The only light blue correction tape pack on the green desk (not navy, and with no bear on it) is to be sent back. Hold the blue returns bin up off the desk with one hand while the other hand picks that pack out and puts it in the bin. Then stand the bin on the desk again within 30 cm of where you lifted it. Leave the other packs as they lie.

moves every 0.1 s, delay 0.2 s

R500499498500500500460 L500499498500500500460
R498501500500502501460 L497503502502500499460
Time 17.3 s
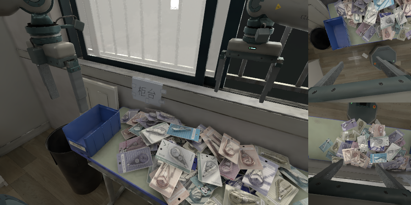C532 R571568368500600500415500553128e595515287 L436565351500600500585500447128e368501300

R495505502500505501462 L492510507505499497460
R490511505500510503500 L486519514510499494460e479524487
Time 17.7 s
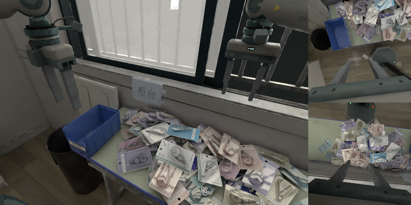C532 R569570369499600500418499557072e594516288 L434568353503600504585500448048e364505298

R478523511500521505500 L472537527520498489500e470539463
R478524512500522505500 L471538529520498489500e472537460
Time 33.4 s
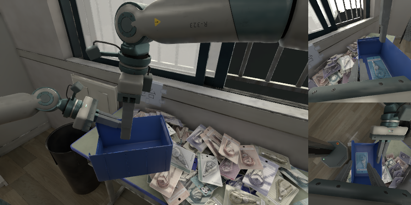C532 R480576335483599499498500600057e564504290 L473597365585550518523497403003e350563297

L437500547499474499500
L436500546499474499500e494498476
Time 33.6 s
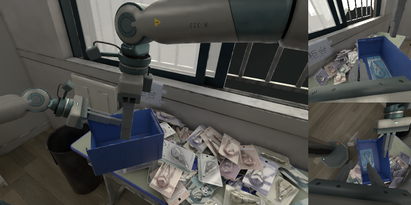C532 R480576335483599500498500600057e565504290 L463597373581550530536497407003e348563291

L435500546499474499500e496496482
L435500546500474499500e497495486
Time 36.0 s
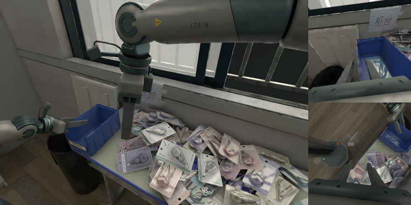C532 R481576335483599500498500600057e565504290 L408631414541550577589497455045e347566290

L483473465e491473467
Re497501501 L479463455e491471452
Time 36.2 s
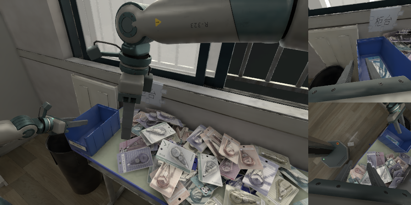C532 R481576335483599499498500600057e565504290 L407630412541550577589497455045e347564287

Re497501501 L475458449e492477440
Re497501501 L476458449e494487436
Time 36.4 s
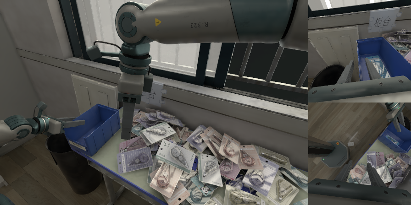C532 R481576335483599499498500600057e565504290 L404626407540550576589497455045e345560280

L481465456e497494443
Re497501501 L487474466e499498458
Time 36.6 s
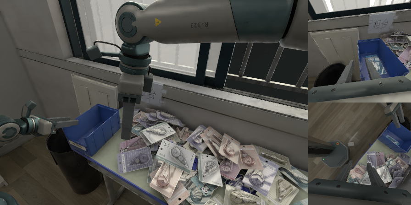C532 R481576335483599499498500600057e565504290 L401621401540550577589497455045e344558275

L493484480e500501475
L497492490e500501488
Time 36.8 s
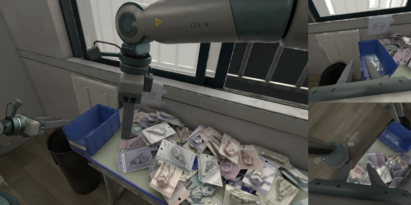C532 R481576335483599500498500600057e565504291 L396614392540550577589497455045e344555262

Le500502497
hold
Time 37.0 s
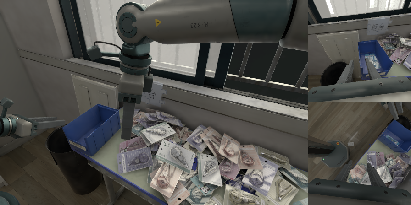C532 R481576335483599499498500600057e565504291 L395611389540550577589497455045e344555259

hold
hold
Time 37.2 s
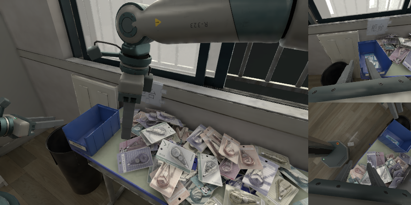C532 R481576335483599499498500600057e565503290 L395611389541550577589497455045e344555258

hold
hold
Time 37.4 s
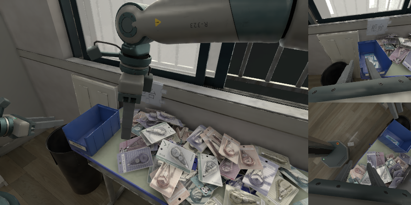C532 R481576335483599499498500600057e565504290 L395611389541550577589497455045e344555258

hold
hold
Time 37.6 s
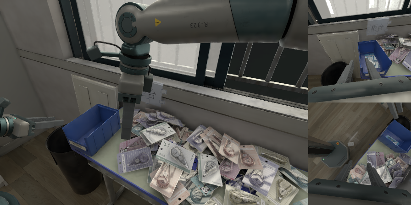C532 R481576335483599500498500600057e565504291 L395611389541550577589497455045e344555258

hold
hold
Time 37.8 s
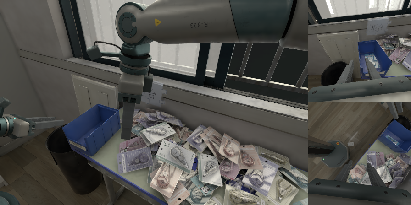C532 R481576335483599500498500600057e565504290 L395611389541550577589497455045e344555258

hold
hold
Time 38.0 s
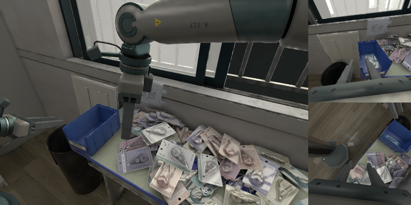C532 R481576335483599500498500600057e565504290 L395611389541550577589497455045e344555258

done
